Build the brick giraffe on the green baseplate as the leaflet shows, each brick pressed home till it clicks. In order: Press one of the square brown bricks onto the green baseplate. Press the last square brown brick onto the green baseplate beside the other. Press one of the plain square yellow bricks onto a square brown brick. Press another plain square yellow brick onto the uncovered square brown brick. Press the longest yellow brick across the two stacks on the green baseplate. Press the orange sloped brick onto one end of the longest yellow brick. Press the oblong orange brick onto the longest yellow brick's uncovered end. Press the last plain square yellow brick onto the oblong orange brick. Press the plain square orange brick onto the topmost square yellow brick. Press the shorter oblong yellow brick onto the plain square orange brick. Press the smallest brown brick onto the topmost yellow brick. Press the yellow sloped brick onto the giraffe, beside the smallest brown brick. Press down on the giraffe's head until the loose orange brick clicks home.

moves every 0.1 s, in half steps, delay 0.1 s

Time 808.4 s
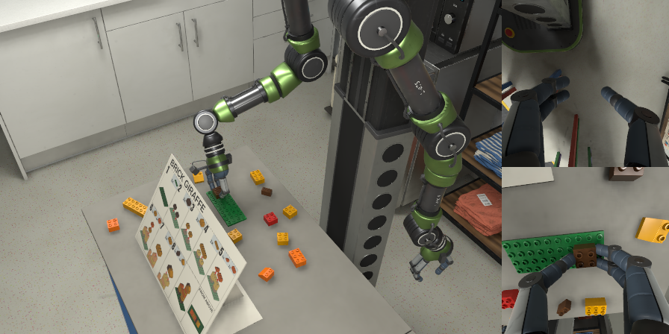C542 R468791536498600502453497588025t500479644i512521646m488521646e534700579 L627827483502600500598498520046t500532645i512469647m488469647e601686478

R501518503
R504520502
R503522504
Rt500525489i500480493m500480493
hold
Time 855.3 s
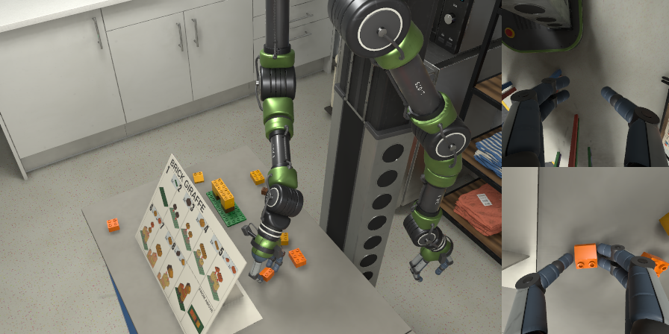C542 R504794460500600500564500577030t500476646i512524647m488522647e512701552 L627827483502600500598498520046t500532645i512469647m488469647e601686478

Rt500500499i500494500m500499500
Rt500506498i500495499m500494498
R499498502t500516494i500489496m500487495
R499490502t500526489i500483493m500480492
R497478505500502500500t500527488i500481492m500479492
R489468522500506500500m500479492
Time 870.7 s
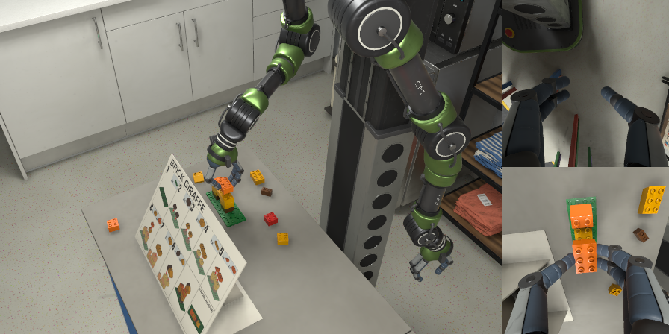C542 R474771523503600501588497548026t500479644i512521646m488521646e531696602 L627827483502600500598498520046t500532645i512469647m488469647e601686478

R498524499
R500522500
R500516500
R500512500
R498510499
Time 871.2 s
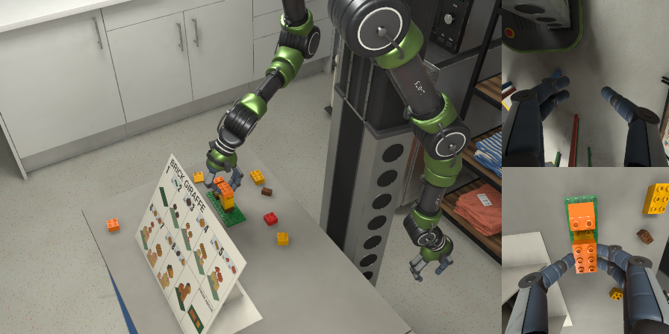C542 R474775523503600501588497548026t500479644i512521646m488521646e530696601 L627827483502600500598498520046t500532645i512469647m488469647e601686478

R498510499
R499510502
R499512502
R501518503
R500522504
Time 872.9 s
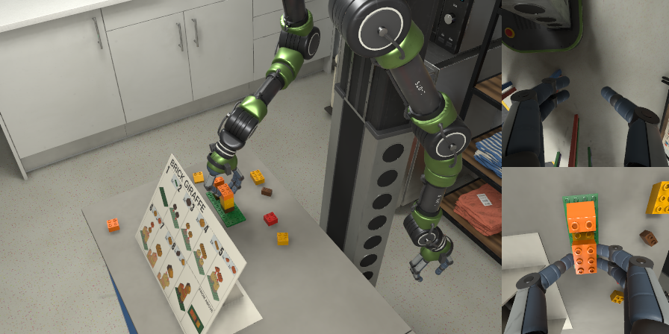C542 R474778523503600501588497548029t500477643i512522645m488522646e530696601 L627827483502600500598498520046t500532645i512469647m488469647e601686478

R498492499t500497500i500504500m500504500
R498478499t500493501i500507500m500507500
R501466498500502500500t500494502i500506501m500506501
R515460487500508500500m500505501
R532466476500518500500t500498501
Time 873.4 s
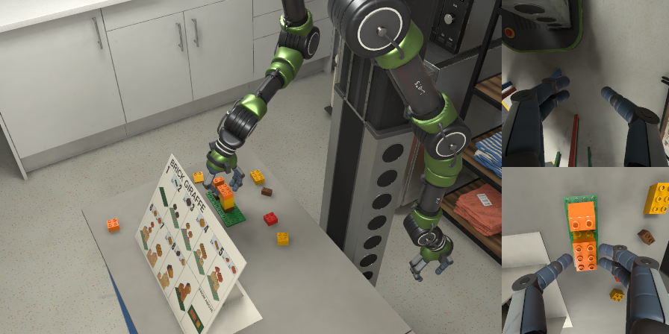C542 R474774523503600501588497547043t500470645i512529646m488529646e530696602 L627827483502600500598498520046t500532645i512469647m488469647e601686478

R552478458499524502500
R569492445499526502500t500499500i500501500
R584504434499524502500
R594510426500524500500
R598516423500526500500
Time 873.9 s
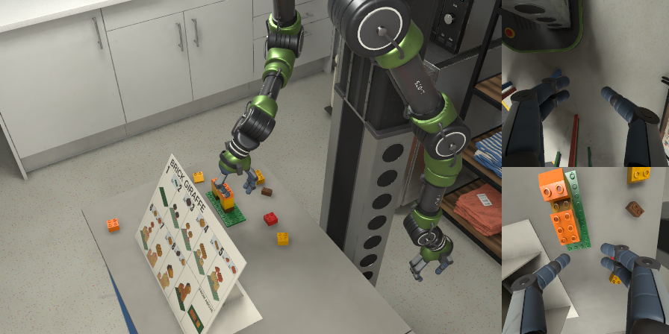C542 R489771511502600500595498531046t500468645i512531646m488531647e515699600 L627827483502600500598498520046t500532645i512469647m488469647e601686478

R601520422500526500500
R598526423500526500500
R593528428500524500500
R582530438500524500500
R568532449500524500500
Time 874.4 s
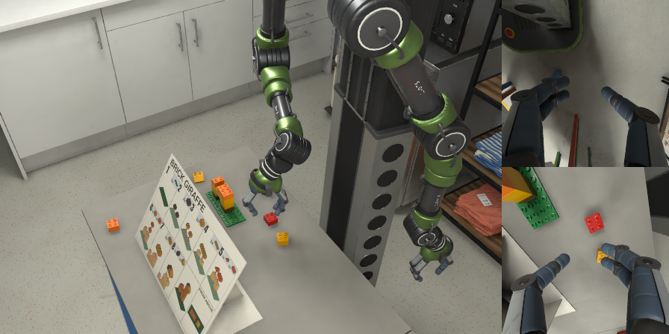C542 R508776497501600500599500514046t500468645i512531646m488531647e509703580 L627827483502600500598498520046t500532645i512469647m488469647e601686478

R546534465500520500500
R528532478500516500500
R512524490
R504512497
hold
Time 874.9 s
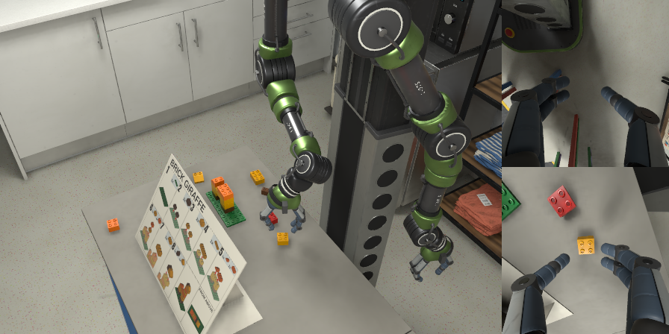C542 R516782490500600500600500502046t500468645i512531646m488531647e511703570 L627827483502600500598498520046t500532645i512469647m488469647e601686478

hold
hold
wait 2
R500514500t500502500i500499500m500498500
R500528500t500508499i500494499m500494499
R500542500t500502500i500498500m500498500
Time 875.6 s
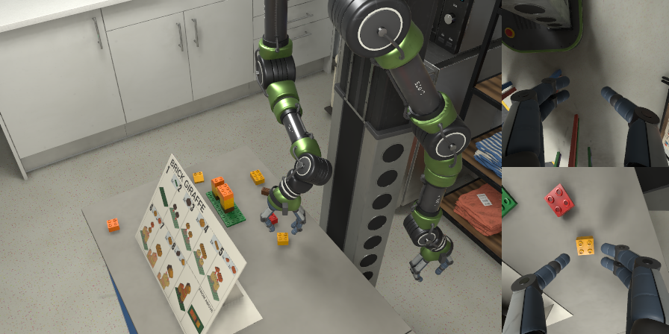C542 R516784490500600500600500502042t500470645i512530646m488529646e512703570 L627827483502600500598498520046t500532645i512469647m488469647e601686478

R499546502t500509498i500493499m500493499
R499542502t500498501i500501501m500501501
R499534502t500502501i500498501m500497501
R497522501t500502502i500497501m500496501
R497512501t500504500i500495500
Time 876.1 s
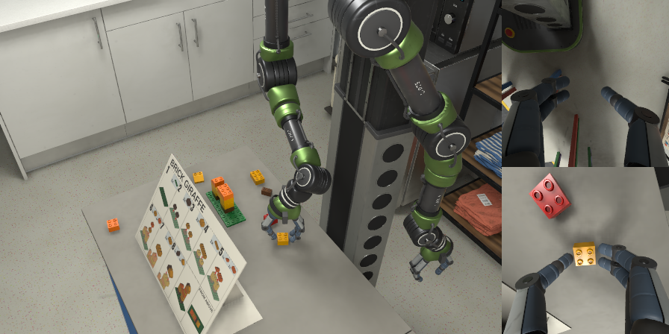C542 R516792490500600500600500502034t500474646i512526647m488525647e512703567 L627827483502600500598498520046t500532645i512469647m488469647e601686478

Rt500505500i500495500m500494500
R499502502t500502500i500495500m500498500
Ri500499500m500498499
R499500502t500511496i500492498m500491497
R497490501t500520492i500486495m500484494
R496480503t500524489i500482493m500481493
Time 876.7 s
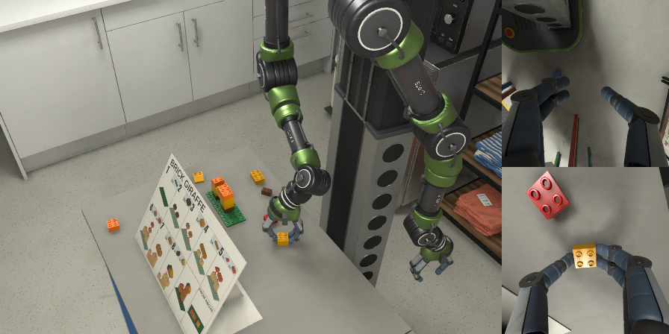C542 R516793490500600500600500502027t500478645i512522647m488522647e512703567 L627827483502600500598498520046t500532645i512469647m488469647e601686478

R486464511500492500500t500522490
R472452522500484500500t500522491i500481493m500480493
R448440537500478500500t500522491i500480493m500479493
R431434551500476500500t500523490i500480492m500478492
R415432563500476500500
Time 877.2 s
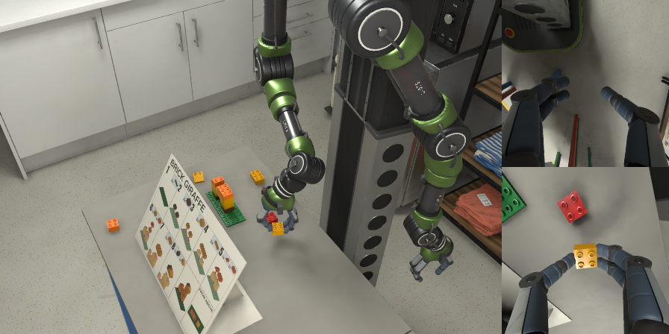C542 R509782495500600500599500513026t500479644i512522647m488522647e510703579 L627827483502600500598498520046t500532645i512469647m488469647e601686478

R408430569500476500500
R404432573499476502500
R402434572499476502500
R401440574499474502500
R404446573499474502500
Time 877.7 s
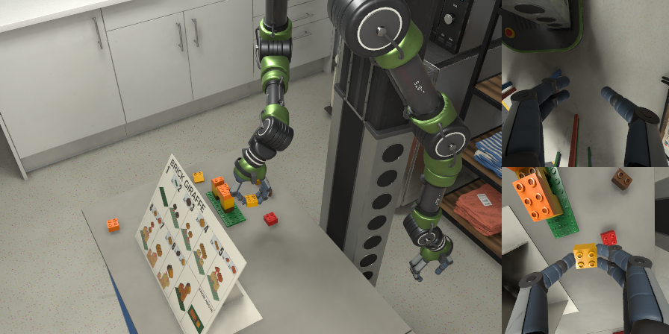C542 R489768510501600500595499530026t500479644i512522646m488522647e515699600 L627827483502600500598498520046t500532645i512469647m488469647e601686478

R415458565499476502500
R430472552499478502500
R449494535501480503500
R470512521501484503500
R485516508
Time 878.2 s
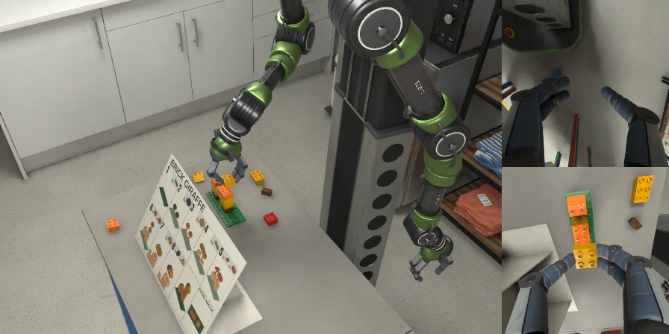C542 R475764521500600500589500546026t500479644i512522646m488522647e529695605 L627827483502600500598498520046t500532645i512469647m488469647e601686478

hold
R497504501
hold
hold
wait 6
R496508498503498495500
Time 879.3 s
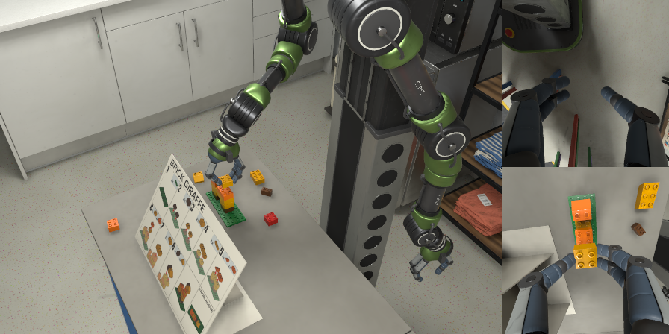C542 R475765521500600500589500546026t500479644i512522646m488522647e529695605 L627827483502600500598498520046t500532645i512469647m488469647e601686478

R495514496504498491500
R495520496504498491500
R497524496
R498524499
R500522500
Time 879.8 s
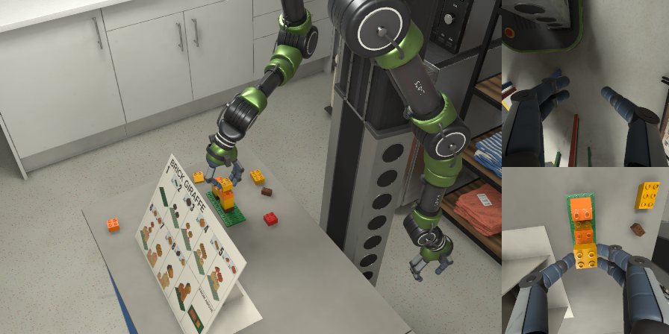C542 R474769521504600502588495547026t500479644i512522646m488522647e529696602 L627827483502600500598498520046t500532645i512469647m488469647e601686478

R500516500
R500512500t500522491i500479492
R498510499
R498508499
R499510502
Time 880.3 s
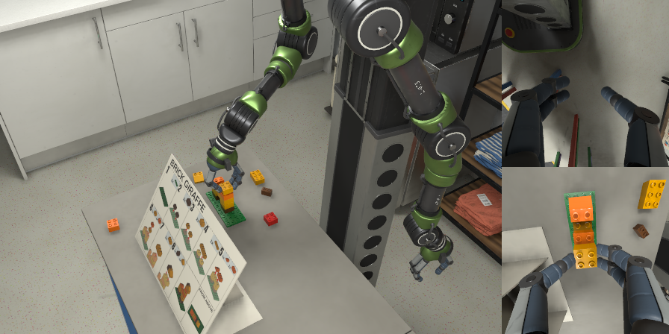C542 R475771521504600502588495547026t500479644i512522646m488521647e529696601 L627827483502600500598498520046t500532645i512469647m488469647e601686478

R499512502
R500516504
R500520504
R500522504
R501522507
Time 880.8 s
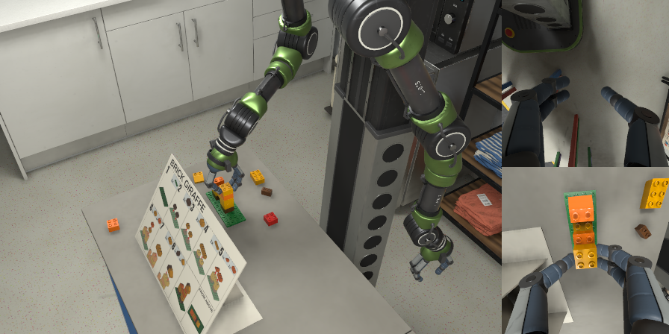C542 R475773521504600502588496547025t500479644i512522646m488521646e529696601 L627827483502600500598498520046t500532645i512469647m488469647e601686478

Rt500524489i500480493
Rt500525489
Ri500480493m500478492
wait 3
R500514504t500513496i500489497m500488497
R499508502t500501500i500499500m500499500
R500504500t500499500i500501500m500501500
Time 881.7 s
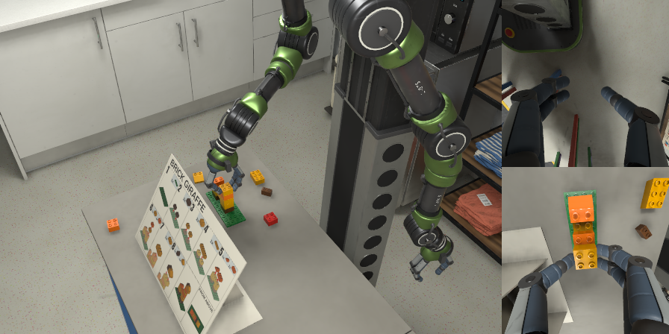C542 R475773521504600502588496547027t500478644i512522646m488522646e529696601 L627827483502600500598498520046t500532645i512469647m488469647e601686478

R498500499t500498500i500503500m500503500
R498498499t500497500i500504500m500503500
R498492499t500493500i500507500m500508500
R500476500t500492501i500506500
R497456501t500494501
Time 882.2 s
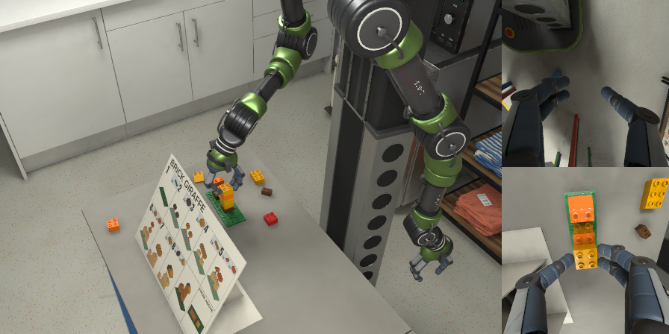C542 R474772521504600502588496547038t500473644i512528646m488527647e529697601 L627827483502600500598498520046t500532645i512469647m488469647e601686478

R490432502
R481410502
R470390503500502500500
R460378500
R451372496
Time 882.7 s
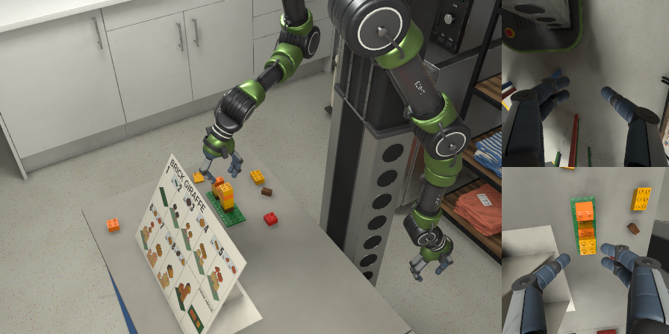C542 R471755521504600502588496547045t500469645i512531646m488531647e531696600 L627827483502600500598498520046t500532645i512469647m488469647e601686478

R444372492500502500500
R434376490499504502500t500499500
R423384484
R410396478501504503500
R399412470502504501500
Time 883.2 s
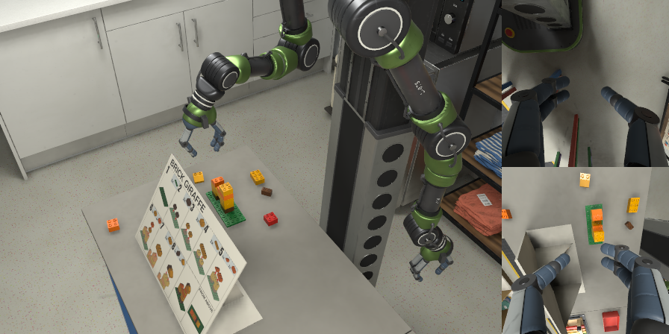C542 R458729519503600501589497545046t500468645i512531646m488531647e525701585 L627827483502600500598498520046t500532645i512469647m488469647e601686478

R386436464502506501500
R375462459500506500500
R372498457499506502500
R374526458499506502500
R381554462
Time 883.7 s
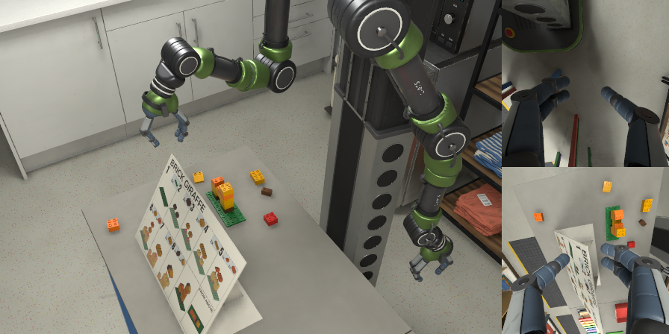C542 R433719511503600501591497541046t500468645i512531646m488531647e505703565 L627827483502600500598498520046t500532645i512469647m488469647e601686478

R388574465498504504500
R398592472498506504500
R407604477
R417612484498504504500
R424618487498504504500
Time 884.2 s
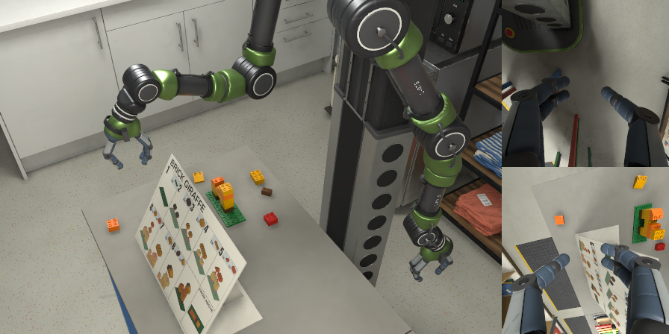C542 R409738504502600501592498538046t500468645i512531646m488531647e493701558 L627827483502600500598498520046t500532645i512469647m488469647e601686478

R430624492
R437628496498504504500
R444630501
R451630505
R459620507499502502500
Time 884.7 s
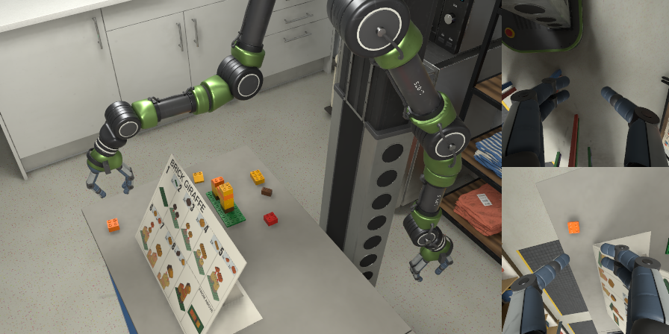C542 R395765503501600500593499536046t500468645i512531646m488531647e483698553 L627827483502600500598498520046t500532645i512469647m488469647e601686478

R467606508
R478584509
R488562507
R496536505
hold
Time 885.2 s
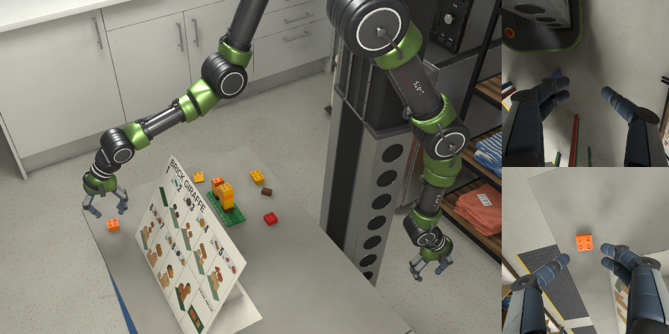C542 R389782504501600500594499535046t500468645i512531646m488531647e475694550 L627827483502600500598498520046t500532645i512469647m488469647e601686478

hold
R502500501
hold
hold
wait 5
R501512503t500502500i500499500m500498500
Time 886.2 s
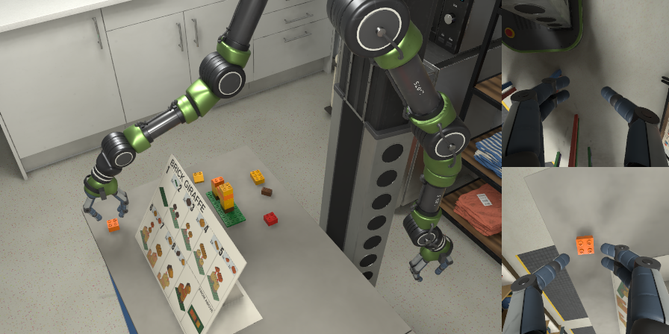C542 R389782504501600500594499535046t500468645i512531646m488531647e475694550 L627827483502600500598498520046t500532645i512469647m488469647e601686478

R501526503t500508499i500494499m500494499
R501540503t500502500i500498500m500498500
R502546501501500503500t500509498i500493499m500492499
R502542501t500498501i500501501m500501501
R500534500t500502501i500498501m500497501
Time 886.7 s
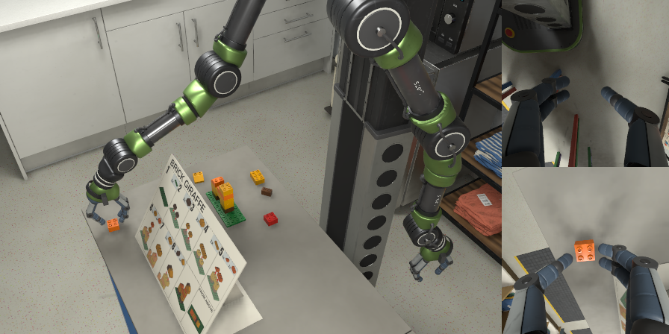C542 R389790505500600500594500535034t500475644i512526646m488525646e471691548 L627827483502600500598498520046t500532645i512469647m488469647e601686478

R502522501t500502501i500497501m500496500
hold
R502506501t500505500i500495500m500494500
Rt500502500i500495500m500495500
Rt500501500i500499500m500499500
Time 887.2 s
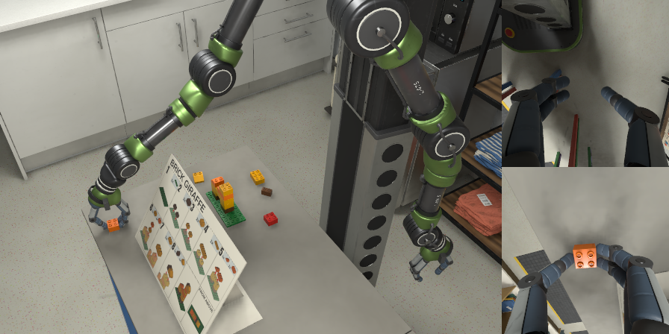C542 R389793505500600500594500535029t500477646i512523647m488522647e468689546 L627827483502600500598498520046t500532645i512469647m488469647e601686478

R502498501t500510496i500492497m500492497
R500490500t500520491i500485494m500485494
R500478500t500526488i500480492m500480492
R495464497m500480492
R490450493i500479492m500479492
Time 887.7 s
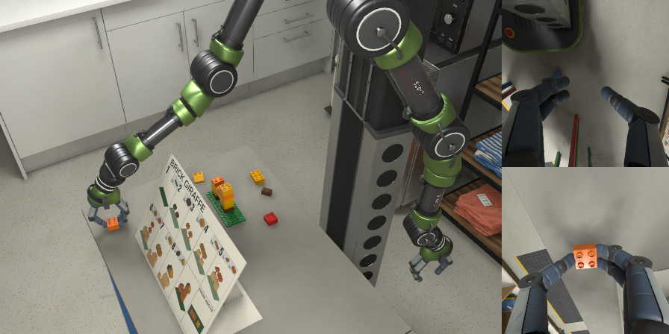C542 R389790504500600500594500535026t500479644i512522646m488521646e471691547 L626827483502600500598498520046t500532645i512469647m488469647e601686478

R488424488500498500500
R494404486m500478492
R509384487500496500500
R521374488
R539372493498496499500
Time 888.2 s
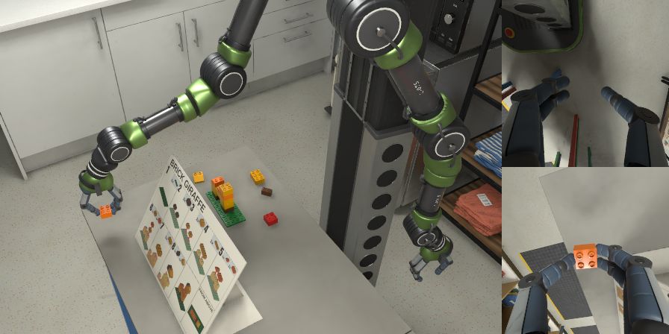C542 R390767501499600500593501537026t500479644i512522646m488521646e478695551 L627827483502600500598498520046t500532645i512469647m488469647e601686478

R551372496
R562378501501496498500
R568380502
R576386504501496498500
R581390507
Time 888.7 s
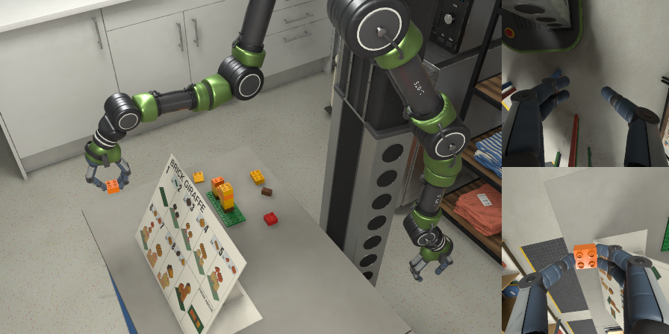C542 R403742501499600500592501539025t500479644i512522646m488521646e489699555 L627827483502600500598498520046t500532645i512469647m488469647e601686478

R590398508501496498500
R594402513
R602410514501496498500
R607416517
R613428520
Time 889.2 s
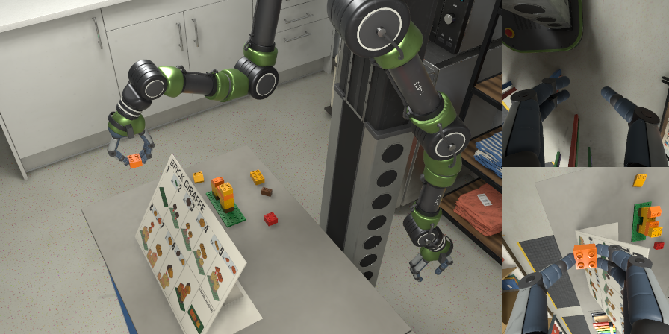C542 R424722504499600500591501541025t500479644i512522646m488521646e499702561 L627827483502600500598498520046t500532645i512469647m488469647e601686478

R618440522501498498500
R623458527501496498500
R628478529
R626506533501496498500
R623532536501496498500
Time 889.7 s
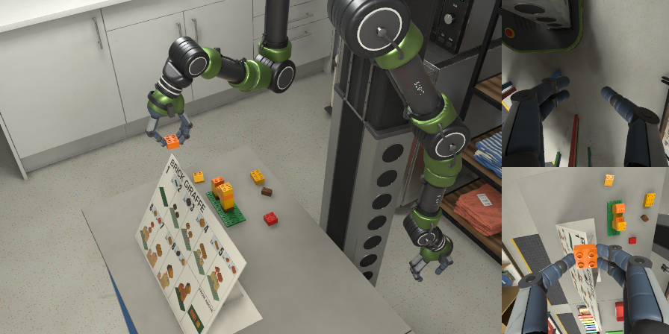C542 R448715509499600500590501543025t500479644i512522646m488521646e513703572 L627827483502600500598498520046t500532645i512469647m488469647e601686478

R609560536
R596582536
R576602535498498499500
R564616534498496499500
R550622529
